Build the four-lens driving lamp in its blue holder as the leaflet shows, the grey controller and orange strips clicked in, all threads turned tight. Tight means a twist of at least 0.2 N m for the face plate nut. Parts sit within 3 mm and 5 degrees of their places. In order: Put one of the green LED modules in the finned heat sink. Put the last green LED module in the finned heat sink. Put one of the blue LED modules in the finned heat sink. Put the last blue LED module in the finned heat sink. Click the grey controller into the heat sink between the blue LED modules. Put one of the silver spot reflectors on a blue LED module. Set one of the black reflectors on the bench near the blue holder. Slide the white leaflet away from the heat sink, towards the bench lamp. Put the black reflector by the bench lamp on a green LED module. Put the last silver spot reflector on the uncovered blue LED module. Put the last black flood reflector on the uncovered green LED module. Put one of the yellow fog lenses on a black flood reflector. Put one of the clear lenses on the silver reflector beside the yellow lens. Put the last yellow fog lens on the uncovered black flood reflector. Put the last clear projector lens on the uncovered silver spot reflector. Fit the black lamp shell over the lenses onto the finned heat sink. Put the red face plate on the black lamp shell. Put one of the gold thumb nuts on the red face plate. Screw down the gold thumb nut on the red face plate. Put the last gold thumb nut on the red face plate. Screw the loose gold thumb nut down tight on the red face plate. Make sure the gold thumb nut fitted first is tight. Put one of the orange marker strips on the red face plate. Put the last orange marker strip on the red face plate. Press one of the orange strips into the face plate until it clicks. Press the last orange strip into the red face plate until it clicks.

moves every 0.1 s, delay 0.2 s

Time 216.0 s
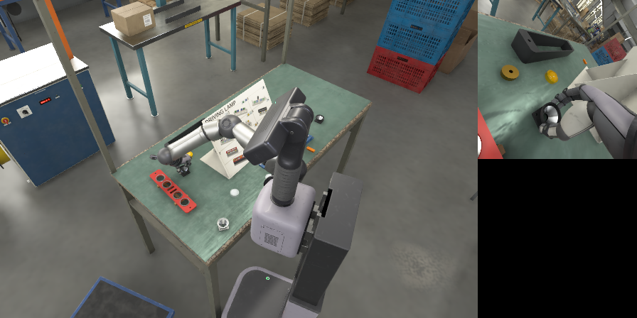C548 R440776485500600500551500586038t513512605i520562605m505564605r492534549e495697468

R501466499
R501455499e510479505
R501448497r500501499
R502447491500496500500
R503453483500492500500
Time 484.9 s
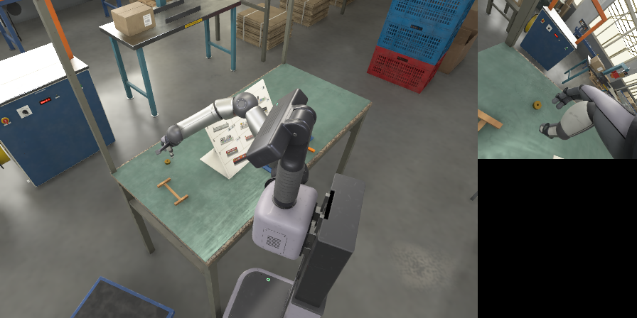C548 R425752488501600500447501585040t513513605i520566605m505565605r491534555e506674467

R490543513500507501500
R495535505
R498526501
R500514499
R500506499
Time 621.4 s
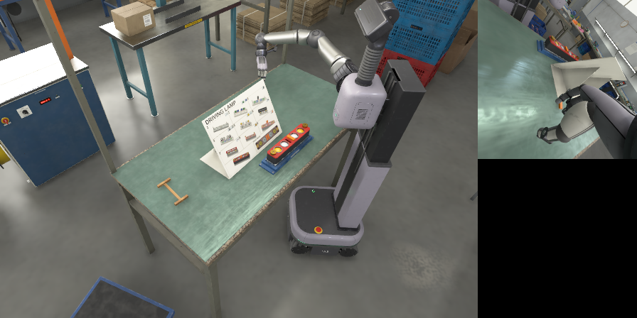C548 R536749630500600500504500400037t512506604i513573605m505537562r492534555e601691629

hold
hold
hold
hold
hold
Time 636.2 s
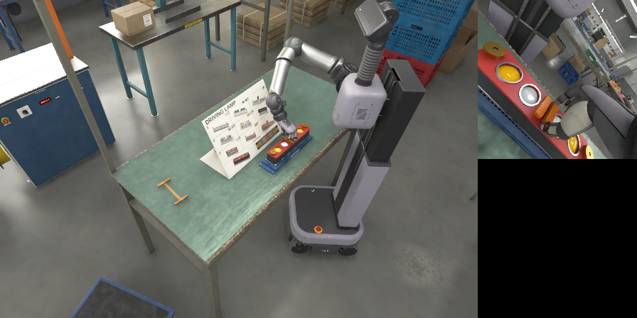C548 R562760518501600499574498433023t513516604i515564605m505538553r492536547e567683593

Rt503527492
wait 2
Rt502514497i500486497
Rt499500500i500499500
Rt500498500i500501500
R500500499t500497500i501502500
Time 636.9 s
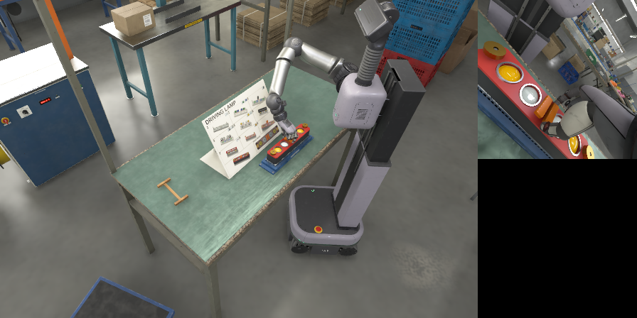C548 R562760518501600499574499433023t514515604i514564605m505538553r492536547e567683593

Rt500496500i501503500
R500500499t500492500i500507500m500499502r500499502
Rt500494500i499508500m500499506r500499504
Ri498504500m500499507r500499504
Rt499500500i499499500m500499506r500499505
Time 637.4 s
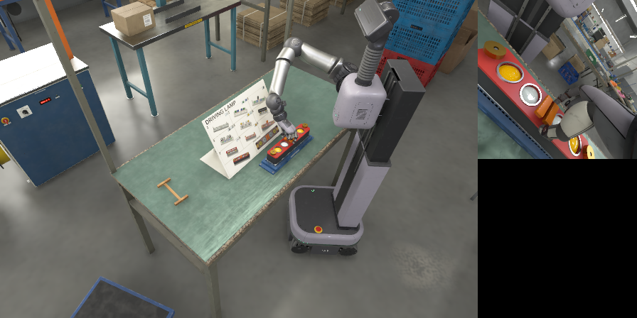C548 R562760518502600499574498433033t513509604i515571606m505537554r492536548e566683592

Rm500500504r500499504
Rr500499504
Ri499499500
Rm500500501
hold
hold
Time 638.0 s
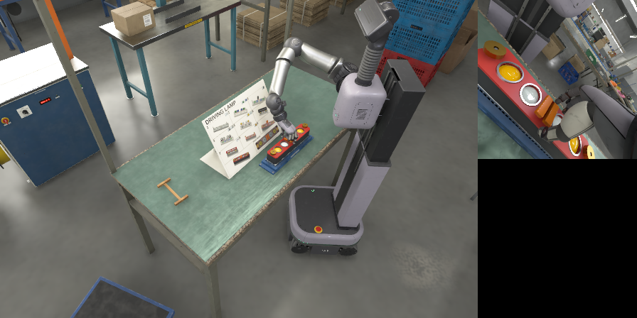C548 R562760518501600499574498433034t512507604i513571606m505536562r492534555e566683593

R501495499
R501491499
R501488499
R502490499501500501500
hold
hold
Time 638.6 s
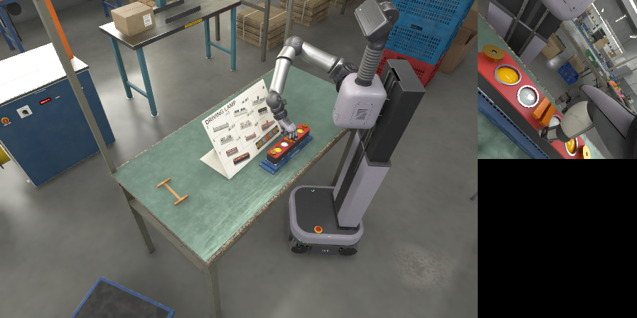C548 R562758518501600499574498433034t512507604i512571606m505536562r492534555e567682593

hold
Rt500504500i500497500
Rt500512500i500489500
Rt500512500i500489500
Rt500511500i500488500
Rt500510500i500493500
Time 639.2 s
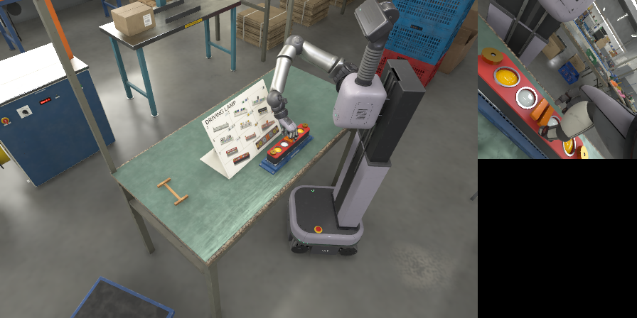C548 R562757518501600500574500433028t512511605i512567606m505536562r492534555e567681593

Rt500503500i500493500
Rt500504500
Ri501495499
Rt501512497i502487496m500500498r500500498
Rt500502500i500499500m500501500r500499500
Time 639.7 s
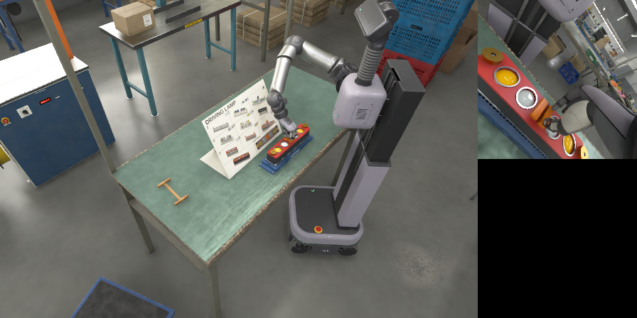C548 R562757518501600500574499433009t512523605i513554606m505536562r492534555e567681593

Rm500500501
R501502500m500500501r500500501
R501504500
R501507500i500501500
R500509499
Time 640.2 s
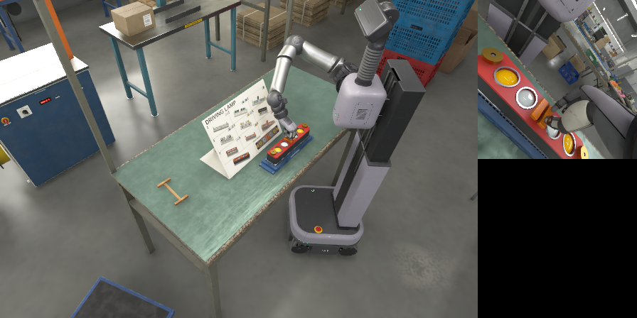C548 R562757518501600500574500433004t512527604i513551605m505536562r492533555e567681593

R500511499
R500513499i500502500
hold
R500512500500500500500t500498500i499504501
R500508500i499504501
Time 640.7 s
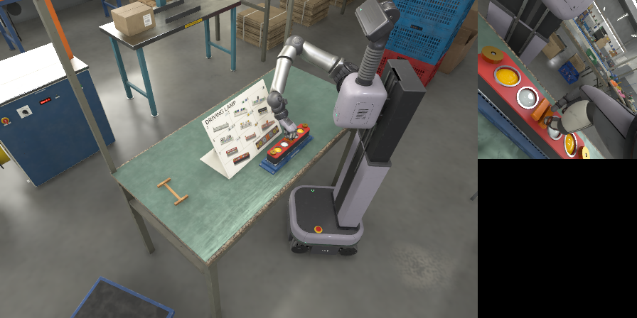C548 R563758518500600500574500432005t513526604i513551605m505537562r492534555e567681592

R500504500i499505501
R499499500t500498500i499506501
R499496500i499506501
R500495499t500497501i499506501
R501496499t500499501
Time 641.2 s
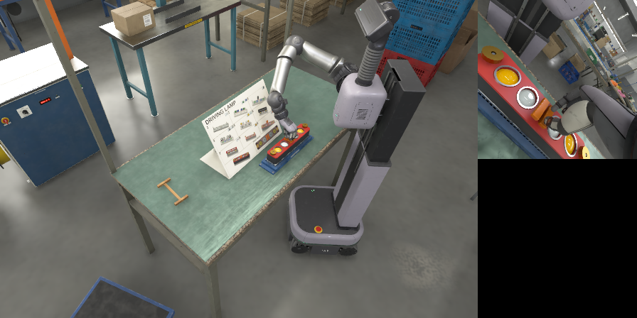C548 R563758518500600500574500432005t513526604i513552605m505537562r492534555e567681593

Ri500499500
Rt500501500i500497500
hold
hold
R503499502
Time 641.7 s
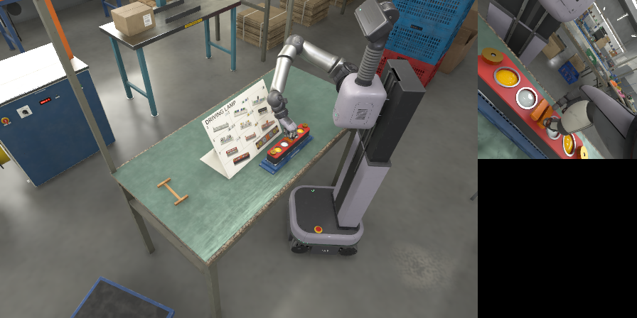C548 R562757518500600500574500432010t512524605i512556606m505536562r492534555e568681593

R507500506
R509501509
R510504509
R507506506
R504509502
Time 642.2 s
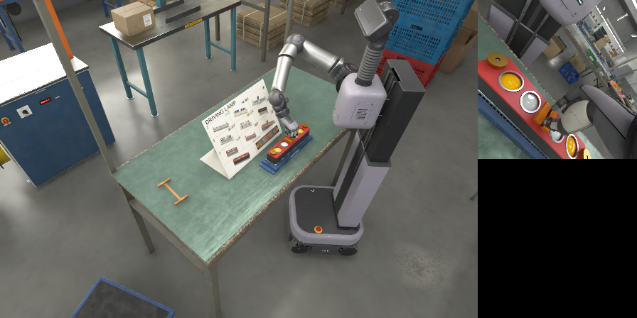C548 R564757520500600500574500432008t513524605i513554606m505536562r492534555e569680595

R502511501
R502513501t501501500
R502513501i500501500
Rt502500500i500503500
R501509501
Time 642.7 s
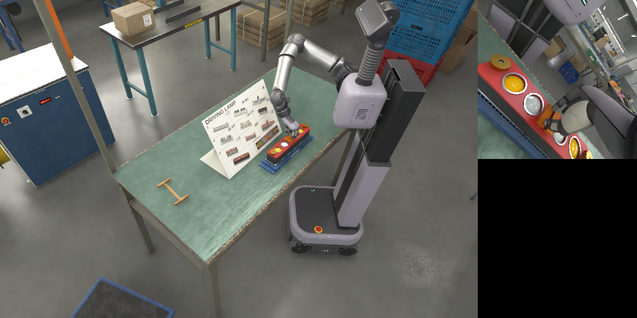C548 R565758521499600499573500432009t511523605i513553605m505536562r492534555e569680596

R501505501i500504500
R502499501
R502493501t503500500i500504501
R502488500t503499500
R501486499t501499500i500499500
Rt499499500
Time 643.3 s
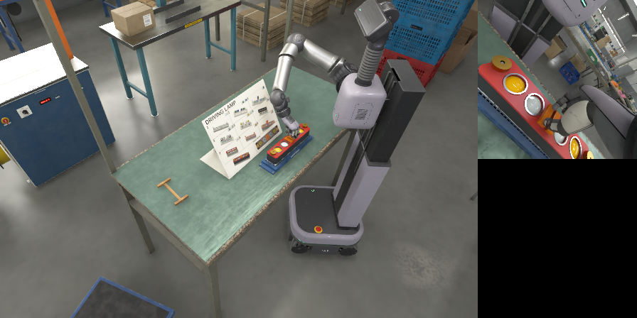C548 R566757521500600500574500432010t513524604i513557605m505536562r492534555e570680596

hold
Rt499500500
hold
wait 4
R501493499t500490500i500509500
R501484500t500482500i500517500
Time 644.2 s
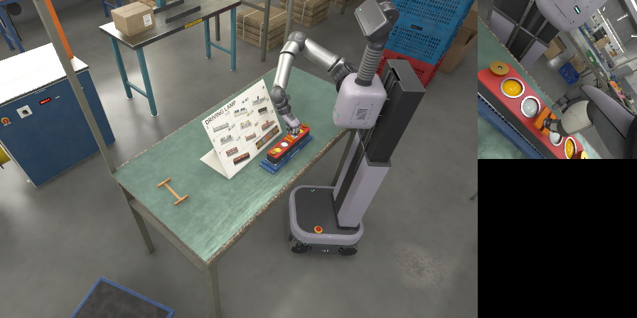C548 R566754521500600500574500432011t513523604i513556605m505536562r492534555e570678597

R505470504t500482500i500518500
R510459510t500499500i500501500
R519455520t500497500i500502500
R527456528t500491500i500509500
R532461533
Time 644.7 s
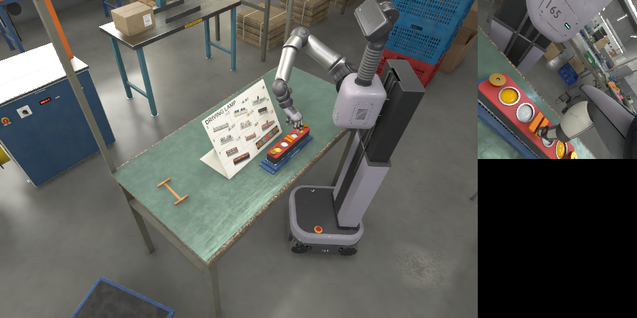C548 R568744523500600500574500432032t513509605i513570605m505536562r492534555e574674599

R531465532
R525473525
R517481517
R509489508
hold
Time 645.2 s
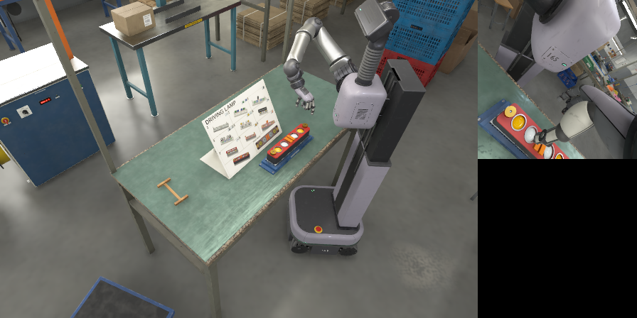C548 R580728536500600499574500432048t513498605i513581605m505536562r492534555e590669614

hold
R500500499
hold
hold
hold
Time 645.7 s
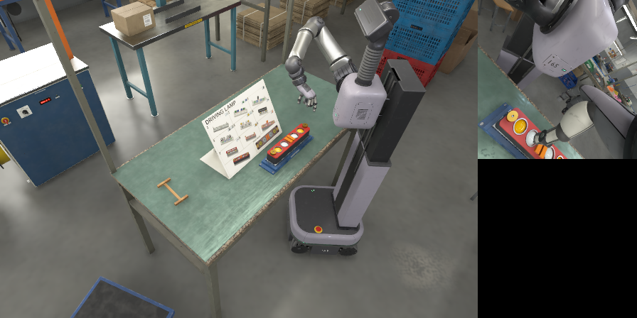C548 R581726538500600500574500432048t513498605i513581605m505536562r492534555e593669617

hold
hold
hold
hold
hold
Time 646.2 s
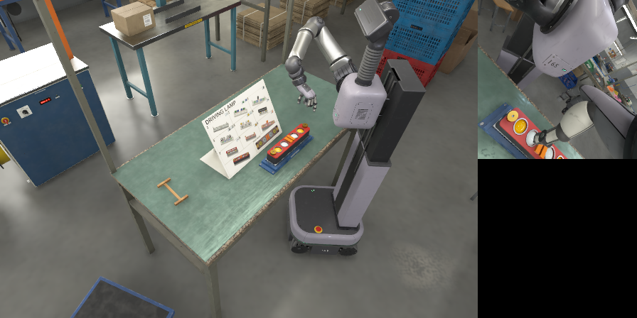C548 R581726538500600500574500432048t513498605i513581605m505536562r492534555e593670617

done
